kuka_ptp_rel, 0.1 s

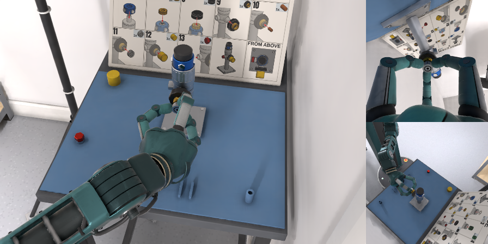R joints 46 -3 110 24 -52 -72, 506 -230 100, 100 6 -1, -3 61 79, 19, tips 0 -16 137, 17 10 137, -15 9 137. Torso joints 667. Base. Camera 14 -358 613, 65 16 -74, 23 -97 -1

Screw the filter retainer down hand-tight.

PTP_REL {A1 0.22, A2 0.15, A3 -0.07, A4 0.86, A5 -1.05, A6 0.90}
GRIP(1.8)
SET_thumb({thumb_x 0.0, thumb_y 2.0, thumb_z -0.9})
SET_index({index_x -2.8, index_y -1.9, index_z -2.1})
SET_middle({middle_x 3.2, middle_y -1.1, middle_z -2.0})
